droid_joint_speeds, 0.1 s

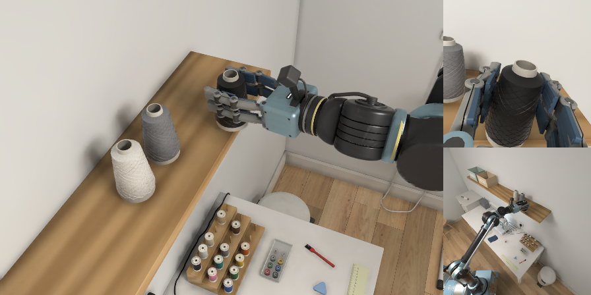R joints -48 8 56 -59 15 -121, 831 538 1514, 81 56 -14, 57 -82 1, 54. Camera 264 739 2023, 64 -21 -74, -35 -94 -4

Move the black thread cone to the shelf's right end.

[0.21, 0.27, -0.07, 0.19, -0.07, -0.23, 0.67]
